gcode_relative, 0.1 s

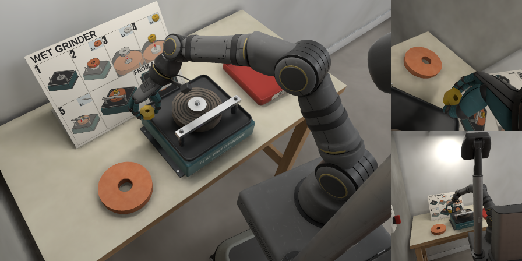R 467 329 134, -2 -1 -100, 7 100 -1, 34, tips 15 16 105, 21 62 105, 5 63 105. Base. Camera -126 464 881, 52 -25 -81, -42 -91 2

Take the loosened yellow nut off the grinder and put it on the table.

G91 G1 X1.8 Y11.1 Z-16.5 A-0.1 B0.1 C0.2 S18.1
